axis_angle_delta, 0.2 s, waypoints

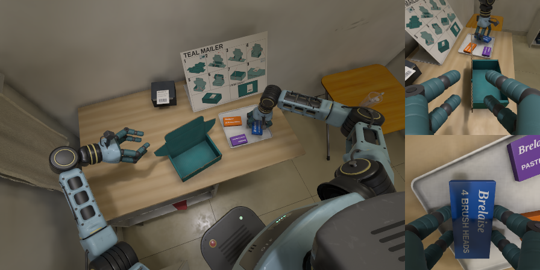R 437 -379 834, 0 0 -100, 70 71 0, 45, tips 18 -30 131, 19 31 131, -19 30 131, -19 -31 131. L 568 119 1077, -11 -86 -50, -99 13 0, 30, tips 19 23 131, 19 -23 131, -19 -24 132, -19 23 131. Base. Camera 225 118 1701, 34 -26 -90, -62 -79 -1

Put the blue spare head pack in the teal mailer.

right position: 0.0 1.0 4.7; rotation: 0.09 0.00 -1.00 0.5; gripper: 3.0; thumb: 0.0 0.7 -0.1; index: 0.0 -1.2 -0.3; middle: 0.0 -1.2 -0.3; ring: 0.0 1.2 -0.2
left position: 0.0 0.0 0.0; rotation: -0.70 -0.67 0.24 0.1; thumb: 0.0 -0.1 0.0; index: 0.0 0.0 0.0; middle: 0.0 0.0 0.0; ring: 0.0 0.0 0.0
base: 0.0 0.0 0.0
